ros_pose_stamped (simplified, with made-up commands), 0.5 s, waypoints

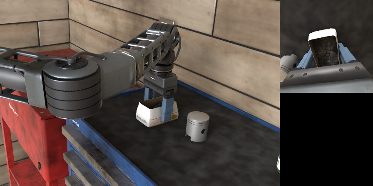R 529 -520 985, 0 0 -100, 72 70 0, 71. Camera -350 -598 1421, 91 14 -40, 17 -98 4
pose: {position: {x: 0.5294, y: -0.5200, z: 0.9851}, orientation: {x: -0.389, y: -0.921, z: -0.002, w: 0.001}}
gripper: {position: 0.0714}

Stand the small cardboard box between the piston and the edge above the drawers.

pose: {position: {x: 0.5294, y: -0.5200, z: 1.0090}, orientation: {x: -0.389, y: -0.921, z: -0.002, w: 0.002}}
gripper: {position: 0.0653}
